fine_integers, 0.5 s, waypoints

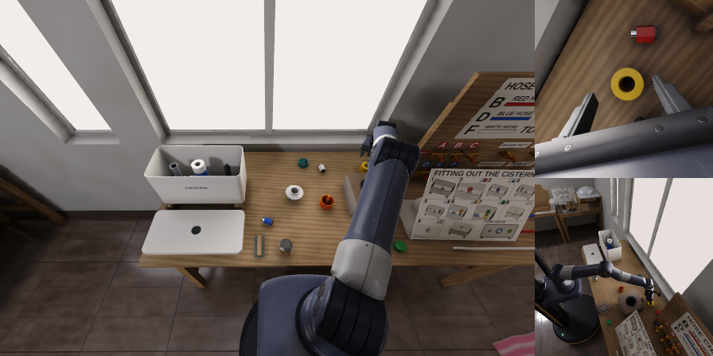R 714 -343 100, 26 -22 -94, -64 -77 0, 77. Base. Camera 18 153 802, 63 0 -78, 0 -100 0
71364,-34334,10043,28092,-10057,4876,7742,0,0,0

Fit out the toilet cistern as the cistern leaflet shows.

71708,-34665,4574,28087,-10060,4894,7742,0,-2,0
